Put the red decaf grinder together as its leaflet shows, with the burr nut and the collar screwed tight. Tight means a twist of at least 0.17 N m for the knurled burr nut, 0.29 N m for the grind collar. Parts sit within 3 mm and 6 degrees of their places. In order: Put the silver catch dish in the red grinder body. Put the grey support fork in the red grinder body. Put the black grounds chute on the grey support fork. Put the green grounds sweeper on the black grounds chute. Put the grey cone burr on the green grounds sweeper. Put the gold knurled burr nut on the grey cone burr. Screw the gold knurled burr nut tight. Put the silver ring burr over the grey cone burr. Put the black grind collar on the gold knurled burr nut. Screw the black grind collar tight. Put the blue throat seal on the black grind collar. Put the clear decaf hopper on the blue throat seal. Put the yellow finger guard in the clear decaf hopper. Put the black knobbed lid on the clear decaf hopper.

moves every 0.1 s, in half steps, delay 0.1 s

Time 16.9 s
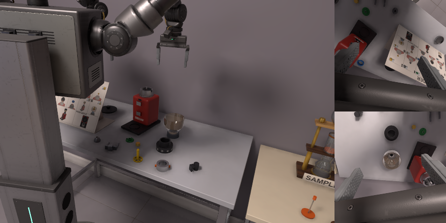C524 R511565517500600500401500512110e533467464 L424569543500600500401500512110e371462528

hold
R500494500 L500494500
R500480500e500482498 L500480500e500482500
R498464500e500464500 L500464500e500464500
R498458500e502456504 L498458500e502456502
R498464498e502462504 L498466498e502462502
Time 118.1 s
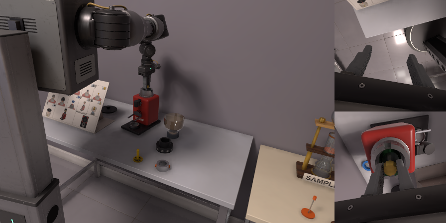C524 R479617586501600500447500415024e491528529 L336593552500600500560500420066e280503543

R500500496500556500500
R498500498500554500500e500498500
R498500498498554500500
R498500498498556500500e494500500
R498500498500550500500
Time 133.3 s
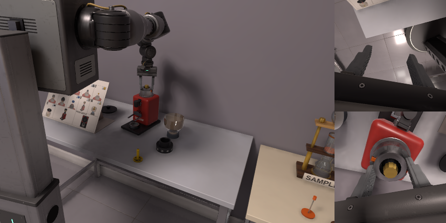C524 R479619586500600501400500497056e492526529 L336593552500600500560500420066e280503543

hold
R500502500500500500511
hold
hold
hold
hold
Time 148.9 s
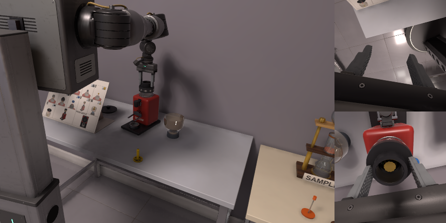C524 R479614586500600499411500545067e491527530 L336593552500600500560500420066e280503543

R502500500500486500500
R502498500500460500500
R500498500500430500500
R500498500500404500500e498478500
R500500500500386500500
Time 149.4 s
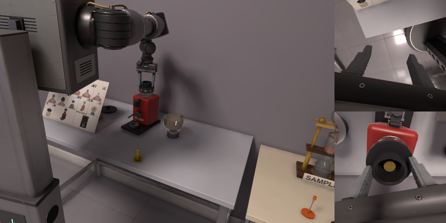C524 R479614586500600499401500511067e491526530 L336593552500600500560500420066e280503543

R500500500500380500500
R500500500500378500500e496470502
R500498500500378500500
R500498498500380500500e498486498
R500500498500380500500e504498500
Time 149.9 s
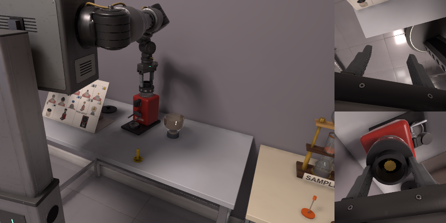C524 R479614586501600499443500418067e490519530 L336593552500600500560500420066e280503543

R502500500500380500500e504502500
R502500502500380500500e502498502
R500500500500378500500e504502500
R500498500500378500500
R500500500500380500500e502500500
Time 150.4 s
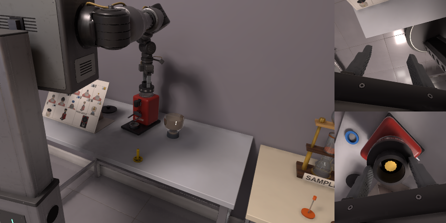C524 R479614586500600500545500411067e490518530 L336593552500600500560500420066e280503543

R500498500500378500500e502500500
R500500498500380500500e504504498
R500500500500380500500e504500502
R500502500500378500500e502498502
R500500500500380500500e500498500
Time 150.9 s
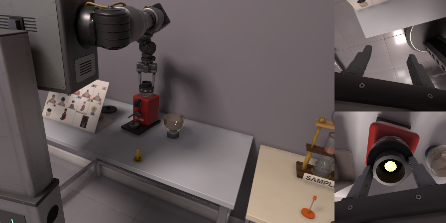C524 R479614586500600500600500498067e491518530 L336593552500600500560500420066e280503543

R500498500500380500500e500498500
R500500498500380500500e500502498
R500498500500378500500e500502500
R500500500500380500500e502504502
R500500500500392500500
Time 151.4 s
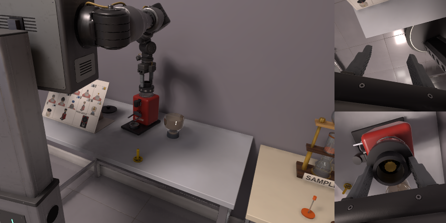C524 R479614586500600500548500588067e491518530 L336593552500600500560500420066e280503543

R500500500500412500500
R500500498500440500494
R500500498500472500500
hold
R500500500500500500494
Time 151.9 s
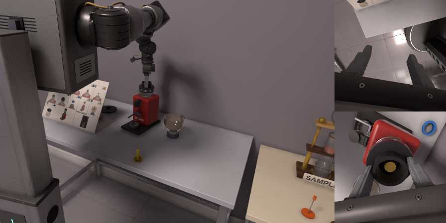C524 R479614586500600500493500600061e490516530 L336593552500600500560500420066e280503543

hold
R500498500500502500494
hold
R500498500500500500494
R500498500500514500500
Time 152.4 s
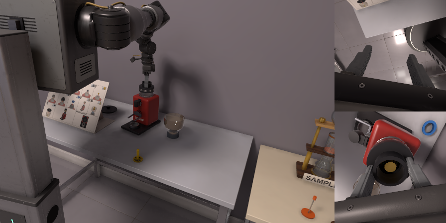C524 R479614586500600500494500600057e490516530 L336593552500600500560500420066e280503543

R500500500500538500500
R500500500500568500500
R500500500500594500500
R500500500500612500500
R500500500500616500500
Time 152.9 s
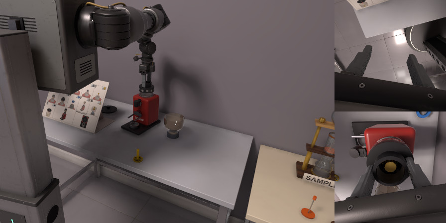C524 R479614586500600500547500588057e491519530 L336593552500600500560500420066e280503543

R500500500500616500500
R500500500500616502500
R500500498500616500500
R500500498500618500500e502508498
R498500498500616500500e500498500
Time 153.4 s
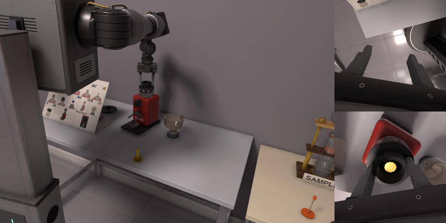C524 R479614586500600500600500503057e492525529 L336593552500600500560500420066e280503543

R498500498500616500500e500498500
R498498498500616500500e500500500
R498498498500616500500e498498498
R498498498500616500500e496498502
R498498498500618500500e498502498
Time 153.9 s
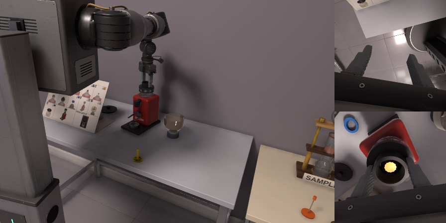C524 R479614586500600500553500415057e492525529 L336593552500600500560500420066e280503543

R496498500500616500500e498502500
R496498500500616500500e498498498
R496498500500614500500e496494500
R496498500500616500500e496496502
R496498500500616500500e498500500
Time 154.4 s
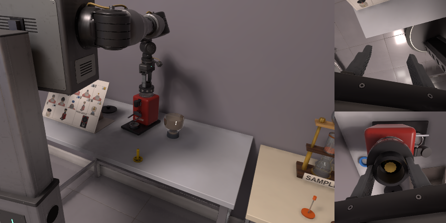C524 R479614586500600500454500411057e491525529 L336593552500600500560500420066e280503543

R496498502500616500500e496500502
R498498502500616500500e498500502
R498498502500616500500e500500500
R498498502500616500500e500500502
R498498502500616500500e500500500
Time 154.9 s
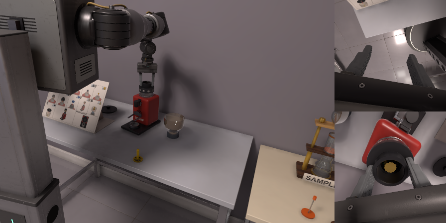C524 R479614585500600499400500496057e491525529 L336593552500600500560500420066e280503543

R498498502500606500500
R498498502500584500500
R500498502500556500500
hold
R500498502
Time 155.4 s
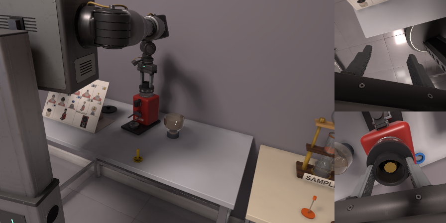C524 R479614585499600500424500565057e492527529 L336593552500600500560500420066e280503543

R500498502500500500500
hold
R500498502500500500510
hold
hold
hold
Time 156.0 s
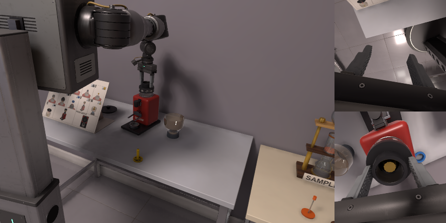C524 R479614586499600500424500565067e492528529 L336593552500600500560500420066e280503543

R500500500500486500500
R500500500500462500500
R500500500500432500500e496482504
R500498500500406500500
R500498498500390498500
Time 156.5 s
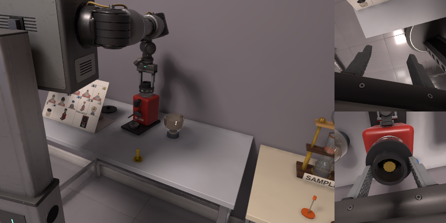C524 R479614586500600499407500536067e491526530 L336593552500600500560500420066e280502543

R500500500500386500500
R500500500500382500500
R500500500500382500500
R500500498500386500500
R500500498500384500500e500484500
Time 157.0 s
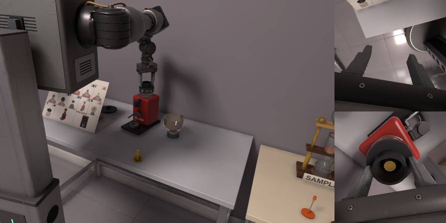C524 R479614586500600499422500438067e490521530 L336593552500600500560500420066e280502543

R502498500500384500500e502496500
R500500500500382500500
R502500502500384500500e502500500
R500500500500384500500e504504500
R500498500500386500500e504502500
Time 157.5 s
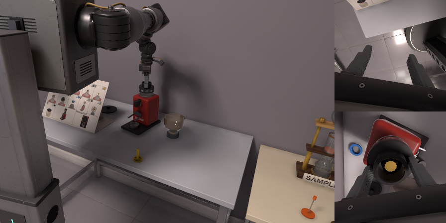C524 R479615586501600500514500401067e490518530 L336593552500600500560500420066e280503543

R500498500500384500500e504498502
R500502498500384500500e504502500
R500500500500382500500e504504500
R500498502500382500500
R500500500500384500500e500496500
